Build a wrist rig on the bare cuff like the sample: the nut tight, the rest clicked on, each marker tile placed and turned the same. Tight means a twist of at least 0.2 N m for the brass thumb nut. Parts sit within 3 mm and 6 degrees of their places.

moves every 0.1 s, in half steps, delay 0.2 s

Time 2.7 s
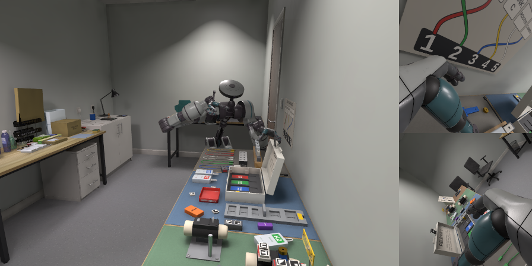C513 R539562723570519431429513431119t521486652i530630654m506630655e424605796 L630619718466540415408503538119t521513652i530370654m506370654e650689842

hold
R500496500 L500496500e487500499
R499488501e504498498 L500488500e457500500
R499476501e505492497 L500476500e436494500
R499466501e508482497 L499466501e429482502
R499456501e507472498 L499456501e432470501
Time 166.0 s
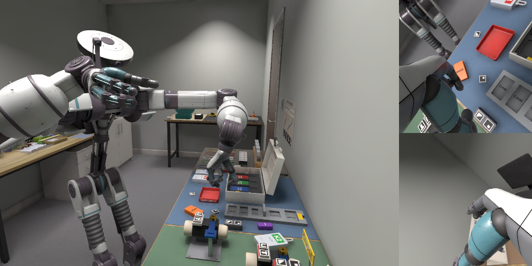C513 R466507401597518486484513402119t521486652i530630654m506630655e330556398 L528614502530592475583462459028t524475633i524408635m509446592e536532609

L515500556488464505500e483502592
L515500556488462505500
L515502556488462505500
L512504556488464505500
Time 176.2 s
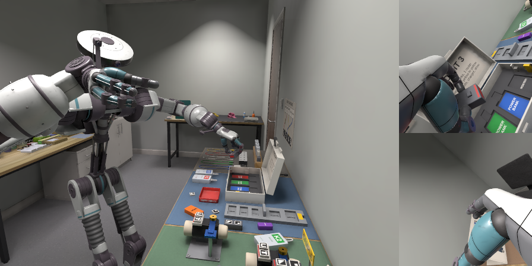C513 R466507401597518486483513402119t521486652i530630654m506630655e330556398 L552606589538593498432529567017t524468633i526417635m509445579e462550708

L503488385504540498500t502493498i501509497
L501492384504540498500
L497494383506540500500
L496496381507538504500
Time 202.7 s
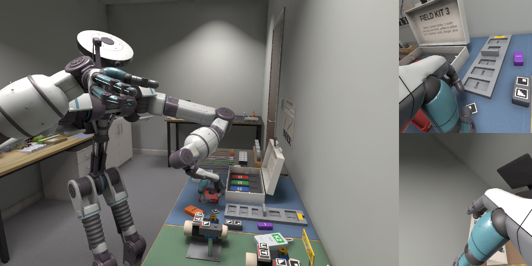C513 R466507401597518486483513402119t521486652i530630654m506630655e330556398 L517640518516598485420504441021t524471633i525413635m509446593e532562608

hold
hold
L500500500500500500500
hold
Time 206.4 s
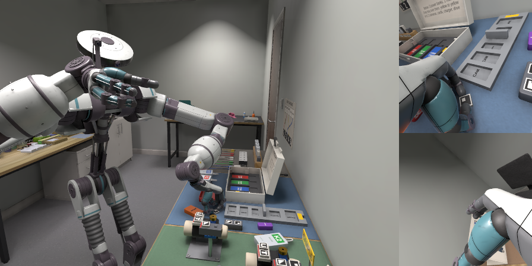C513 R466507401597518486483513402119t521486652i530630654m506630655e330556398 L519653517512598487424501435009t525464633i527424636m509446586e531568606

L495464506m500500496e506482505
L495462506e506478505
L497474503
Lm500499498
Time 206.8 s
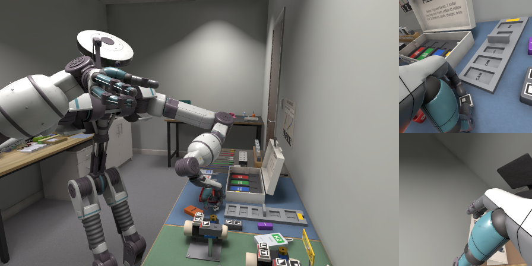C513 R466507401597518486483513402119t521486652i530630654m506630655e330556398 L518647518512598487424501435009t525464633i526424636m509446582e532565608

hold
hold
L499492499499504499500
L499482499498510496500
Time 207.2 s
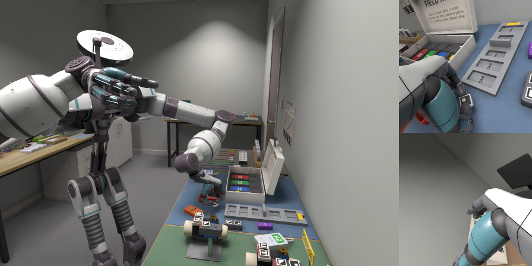C513 R466507401597518486483513402119t521486652i530630654m506630655e330556398 L518645519512598487424501435009t525464633i526424636m509445579e532564608

L498468496498520490500
L498458490498530485500
L496454483497534482500e509464502
L497454479497534479500e508464497
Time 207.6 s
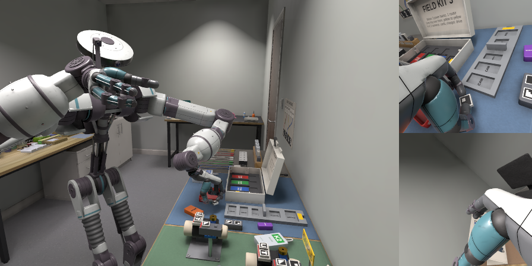C513 R466507401597518486483513402119t521486652i530630654m506630655e330556398 L517640518515598485418504443009t525464633i526424636m509445579e533560609

L497458473497534479500e508468494
L497462468497534479500e508470491
L498464463497534479500e506470490
L498464460499536480500e506470490
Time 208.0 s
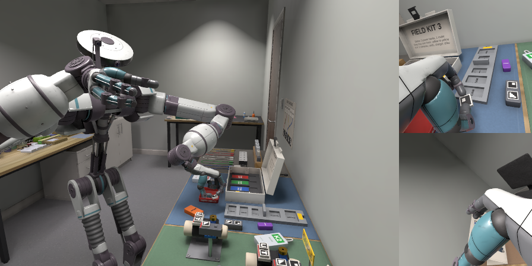C513 R466507401597518486483513402119t521486652i530630654m506630655e330556398 L517631513525594478408516465009t525464633i526424636m509445579e534553608

L496468459500536482500e506470490
L497472458502536483500e505468491
L500470455503536484500e504464493
L497474455505536486500e504462493
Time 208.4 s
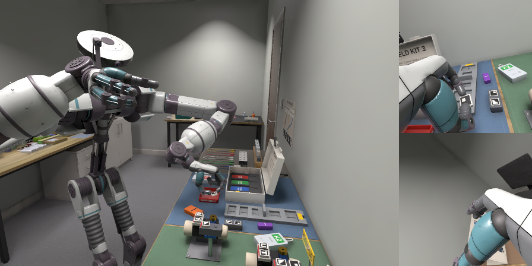C513 R466507401597519486483513402119t521486652i530630654m506630655e330556398 L517624504531591471405529489009t525464633i526424636m509445579e535547605

L497478455506538487500e504462496
L500476452508538488500e503460497
L500478452511538494500e501460501
L501478450513536498500e501452499
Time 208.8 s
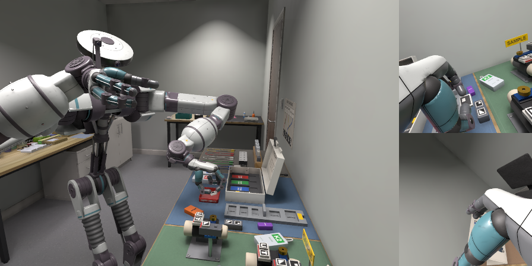C513 R466507401597518486483513402119t521486652i530630654m506630655e330556398 L517618494532589467409539515009t525464633i526424636m509445579e536539603

L503480449516536503500e500446497
L502480446520534507500
L502482446522532511500
L502484446522532514500
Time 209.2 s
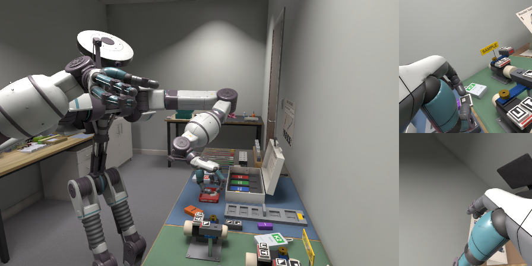C513 R466507401597518486483513402119t521486652i530630654m506630655e330556398 L516614482524593471418535545009t525464633i526424636m509445579e536528601

L504484445521532516500e496442480
L504484445519530517500t499493497i502508496m500499499e494440471
L502486443520530520500e492444466
L504490442520530520500e490448459
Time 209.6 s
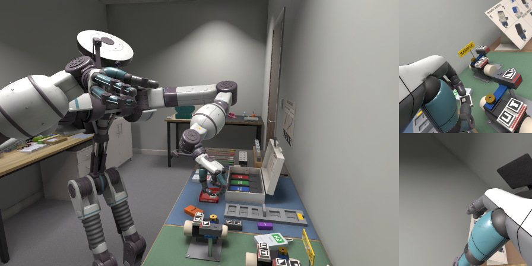C513 R466507401597518486483513402119t521486652i530630654m506630655e330556398 L516612473512597481427522564009t525464633i526424636m509445579e535517596

L504492442517532520500e487450451
L501496442515532519500
L501496442510534516500
L502500443505536512500
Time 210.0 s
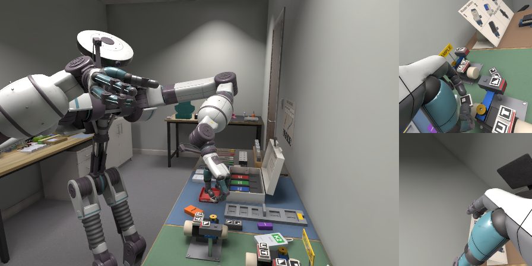C513 R466507401597518486483513402119t521486652i530630654m506630655e330556398 L516610462496600494441503581010t524464633i527424636m509444578e533507586

L504504445499538510500
L501508445496540507500
L501518450495540506500
L501526453495538506500
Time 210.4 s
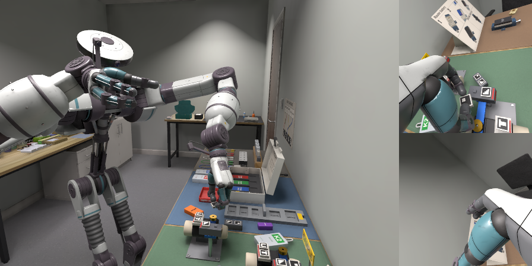C513 R466507401597518486483513402119t521486652i530630654m506630655e330556398 L516611450488599500465496594010t524464633i527424636m509444578e531505576

L502534464495538506500
L503536476495538506500
L504530490495532506500e510582504
L503520497496522504500e506558505
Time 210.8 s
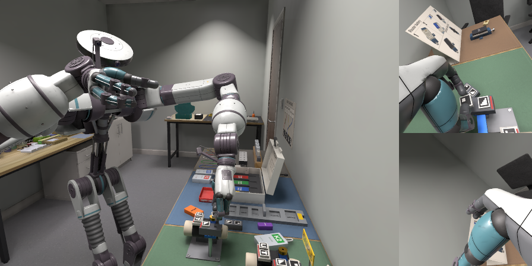C513 R466507401597519486483513402119t521486652i530630654m506630655e330556398 L516616442485599502493497600010t524464633i527424636m509444578e533520572

L500508500496512502500
hold
hold
hold
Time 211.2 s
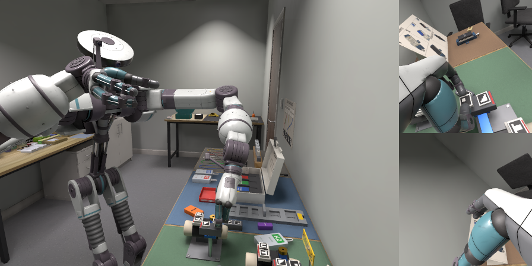C513 R466507401597518486483513402119t521486652i530630654m506630655e330556398 L516620441483598502507500600010t524464633i527424636m509444578e534528573

L499508499503496500500
L499512499
L499512499503496500500
L499512501
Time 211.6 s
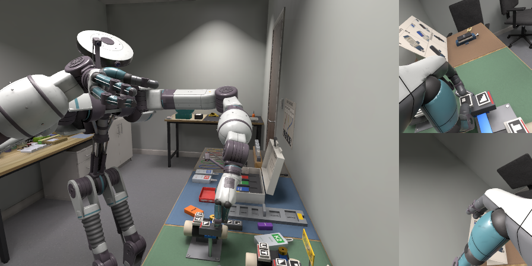C513 R466507401597518486483513402119t521486652i530630654m506630655e330556398 L516621441483598502506499600010t524464633i527424636m509444578e533527572

L499508501500500500500
L500506500
L500504500
hold
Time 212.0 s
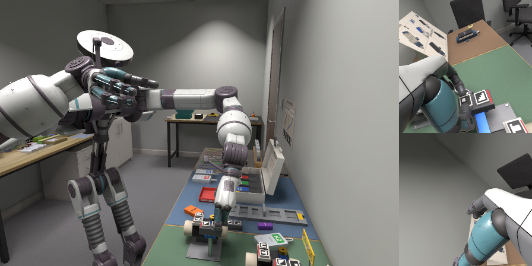C513 R466507401597518486483513402119t521486652i530630654m506630655e330556398 L516623441483598503505498600010t524464633i527424636m509444578e533528571

hold
L500504500t500491497i501509495m500500501
L500506500t501488495i502513493
L500510500t501487495
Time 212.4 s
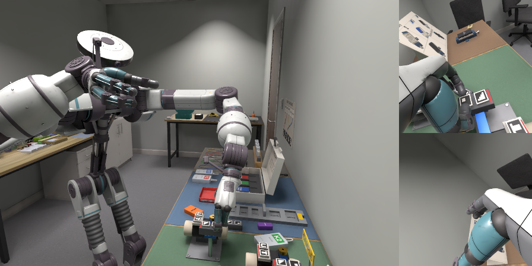C513 R466507401597518486483513402119t521486652i530630654m506630655e330556398 L515623441483598503505498600010t524464633i527424636m509444578e533528571

L500516500
L499522501m500500499
L499524501
L499524501
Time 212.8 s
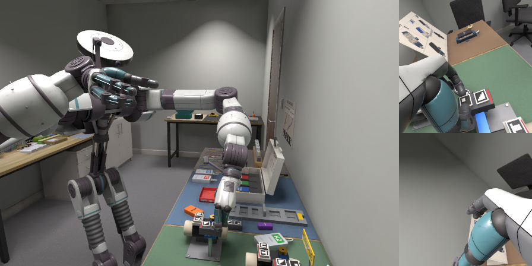C513 R466507401597518486483513402119t521486652i530630654m506630655e330556398 L516623441483598502505499600010t524464633i527424635m509444579e533529571

hold
L499514501
L500506500e500494497
L500500500
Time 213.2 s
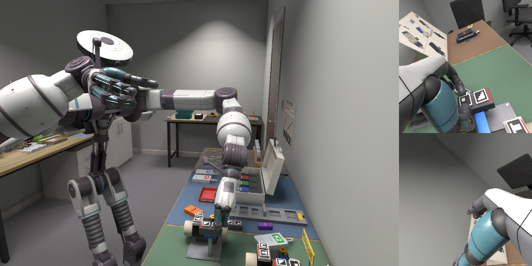C513 R466507401597518486483513402119t521486652i530630654m506630655e330556398 L515623441483598502505499600010t524464633i527424635m509444578e533529571

L500496500
L500494500
hold
L500496500
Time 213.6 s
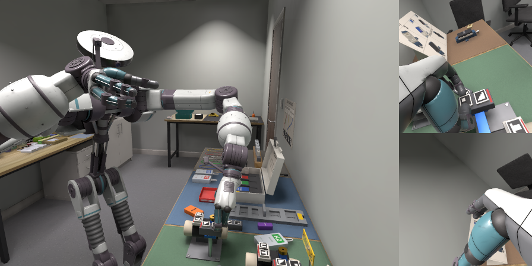C513 R466507401597518486483513402119t521486652i530630654m506630655e330556398 L516623441483598503505498600010t524464634i527424636m509444578e533528571

hold
Lt501490496i501510495
Lt500497499i500504499
Lt500501500i500499500
hold
Lt500501500
Lt500502500i500498500m500500501
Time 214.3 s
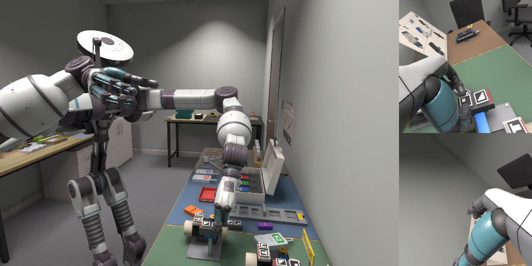C513 R466507401597518486483513402119t521486652i530630654m506630655e330556398 L516622441483598502505498600010t524464634i527423636m509444578e533528571

Lt500504499i499494499m500501506
Lt500506500i499492499m500501507
Lt500503500m500500507
Lm500500507
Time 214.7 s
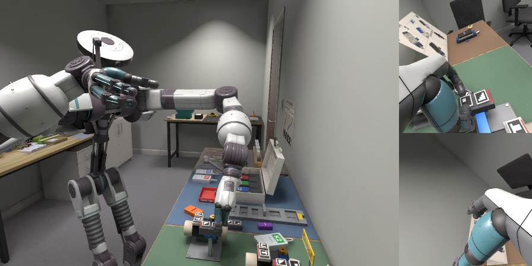C513 R466507401597518486483513402119t521486652i530630654m506630655e330556398 L516623441483598503505498600015t524467633i526419636m509445582e533528571

Lt500499500m500500507
L500494500
L500486500
L500474503
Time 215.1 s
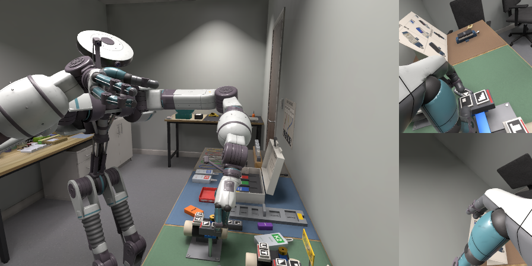C513 R466507401597518486483513402119t521486652i530630654m506630655e330556398 L516623441483598503505498600019t524469634i526415635m509445591e533528571

L499462507500498497500
L497442527495492490500e501430535
L499426547489488482500t500502500i499498500e496390555
L500426567486486480500t500505500i499495500e491382567
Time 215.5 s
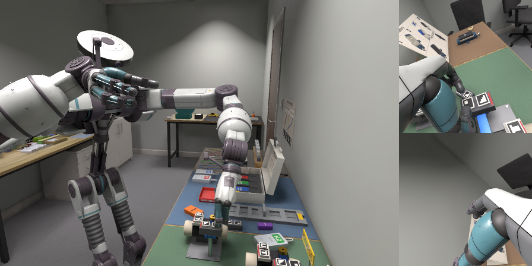C513 R466507401597518486483513402119t521486652i530630654m506630655e330556398 L516616442484599502504499600019t524469634i526415635m509445592e533520575

L496442574486486482500t500508502i499492502e494418580
L495458581486486482500t498510508i498491508e507488607
L501462586485484481500i498493508e514540632
L506466596482482478500t497504505i498496506e509558641
